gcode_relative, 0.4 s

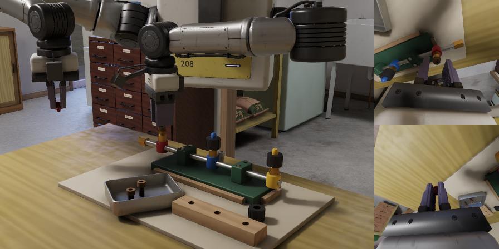R 414 -274 156, 0 0 -100, -45 89 0, 10. L 349 -58 116, 0 0 -100, -85 -53 -1, 30. Base. Camera 1335 248 417, -93 -23 -29, -24 97 0

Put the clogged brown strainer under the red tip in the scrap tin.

T1 G91 G1 X0.0 Y0.0 Z0.0 A0.0 B0.0 C0.0 S9.4
T2 G91 G1 X0.4 Y0.1 Z-13.8
